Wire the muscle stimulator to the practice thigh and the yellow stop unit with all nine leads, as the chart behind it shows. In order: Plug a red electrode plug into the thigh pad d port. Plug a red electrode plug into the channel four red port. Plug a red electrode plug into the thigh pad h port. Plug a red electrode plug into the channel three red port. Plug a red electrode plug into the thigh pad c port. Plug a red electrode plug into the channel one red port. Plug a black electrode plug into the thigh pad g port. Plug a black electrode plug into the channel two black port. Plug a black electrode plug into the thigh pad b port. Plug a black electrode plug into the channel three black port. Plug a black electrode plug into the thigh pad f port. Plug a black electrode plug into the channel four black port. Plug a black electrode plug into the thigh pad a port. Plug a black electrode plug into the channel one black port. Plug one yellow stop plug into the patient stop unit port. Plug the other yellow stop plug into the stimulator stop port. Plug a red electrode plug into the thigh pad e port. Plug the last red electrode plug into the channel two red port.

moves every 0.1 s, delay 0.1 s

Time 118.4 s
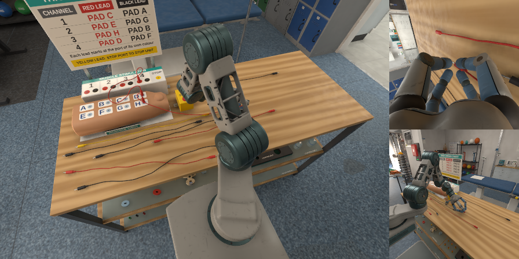C556 R558659397575561527436554555019t500481656i518500656m500519656r483500656e512559346 E482556

R488450501509503507500
R476455503511504510500
R467462504513506512500
R459470505513507512500e504493480
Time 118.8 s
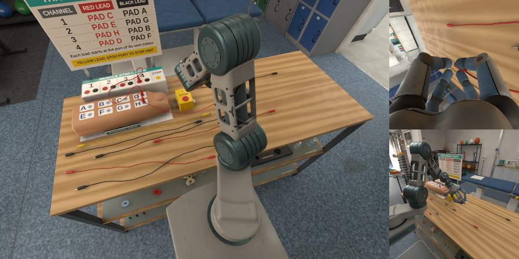C556 R552641397569564532433540563019t500481656i518500656m500519656r483500656e518551333 E482556

R456477506512507513500e499497486
R455482506511507514500e495498490
R453485505510507514500
R452487505510507514500
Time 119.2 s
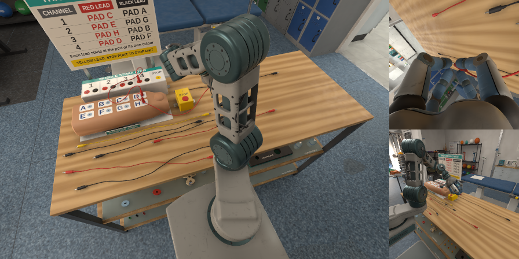C556 R533630400559571538435514575019t500481656i518500656m500519656r483500656e519548326 E482556

R452489506510507515500
R452491506510507515500
R452493506509508515500
R451494506508508515500
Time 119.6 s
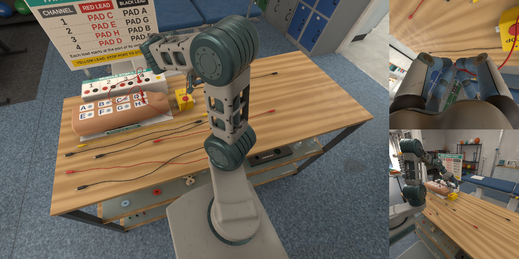C556 R512625402548576544443488582019t500481656i518500656m500519656r483500656e514548324 E482556

R450494506508508516500
R450495506508508516500
R450496506508508516500
R450497506507507516500
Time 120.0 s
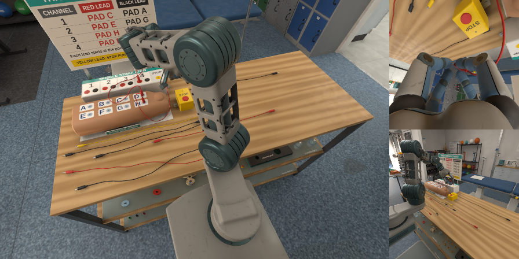C556 R490623405535580548460467585019t500481656i518500656m500519656r483500656e506549325 E482556

R450497506506507516500
R451497506506508516500
R450498506506508517500
R451499505505508517500
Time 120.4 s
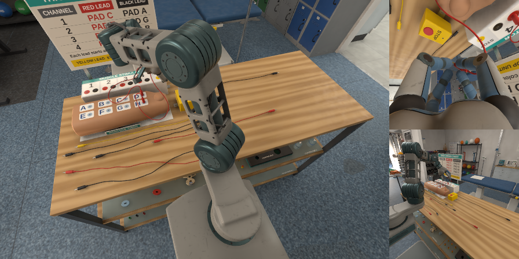C556 R468621408522582552480452585019t500481656i518500656m500519656r483500656e497551326 E482556

R452499505504508517500
R452500506504508517500
R452501506504508517500
R454502506503508517500
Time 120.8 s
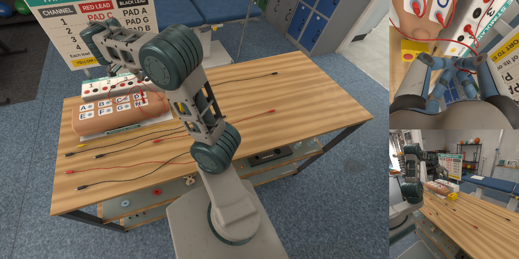C556 R447621410509583555504444583019t500481656i518500656m500519656r483500656e489554328 E482556

R455504506503508518500
R457507506502508518500
R459510505501508517500
R467517504500508516500
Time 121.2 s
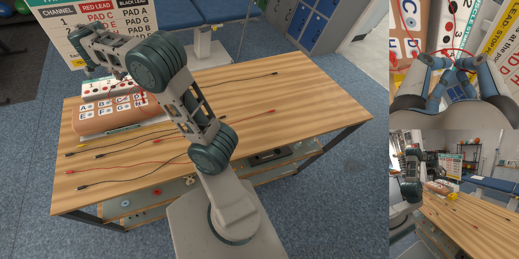C556 R427623413495581558530446579019t500481656i518500656m500519656r483500656e481558330 E482556

R476522503499507515500
R488523502498505512500
R497520501498502507500
R501512500499500504500e507502506
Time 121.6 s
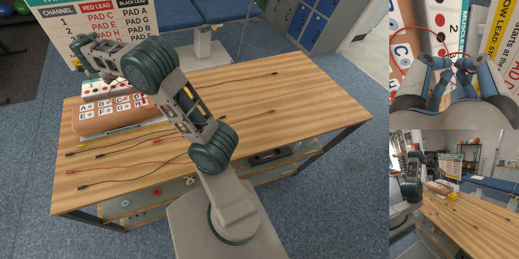C556 R415631414485580558549455575019t500481656i518500656m500519656r483500656e478562333 E482556

Re506502504
R501500500500500500500
R500500500
hold
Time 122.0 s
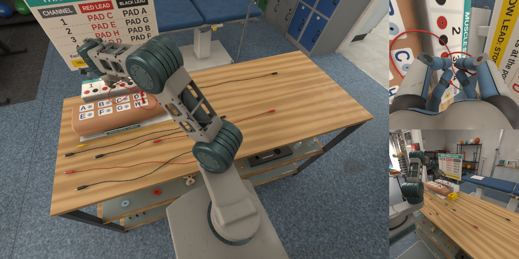C556 R415634414483580557550457575019t500481656i518500656m500519656r483500656e479563335 E482556

hold
hold
hold
R501500501
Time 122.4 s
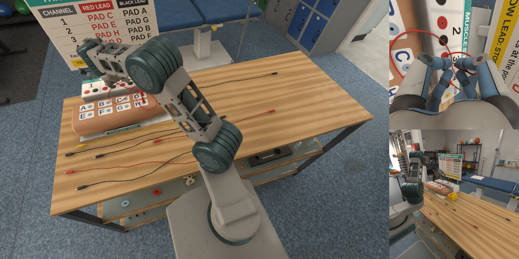C556 R415635414483580557550457575019t500481656i518500656m500519656r483500656e480563335 E482556

hold
hold
hold
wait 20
R499506499501500501500
